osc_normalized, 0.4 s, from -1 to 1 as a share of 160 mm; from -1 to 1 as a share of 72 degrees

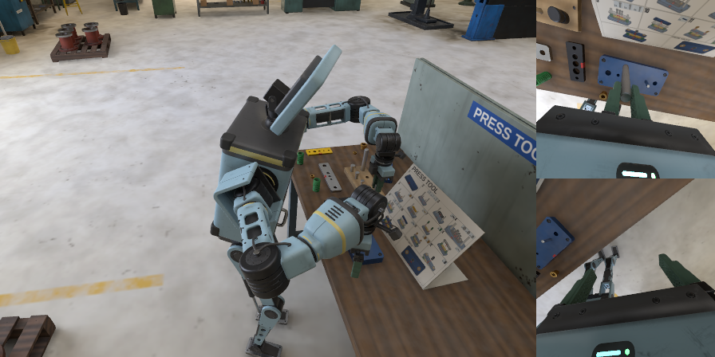R 345 -349 317, 0 0 -100, 0 -100 0, 110. L 426 96 243, -1 0 -100, 38 -92 0, 17. Base. Camera 250 -1042 1087, -18 78 -60, 97 23 0

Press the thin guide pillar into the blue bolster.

[0.000, 0.000, 0.000, 0.000, 0.000, 0.000, -1.00, 0.002, -0.589, -0.028, 0.002, -0.004, -0.006, 1.00, 0.000, 0.000, 0.000]
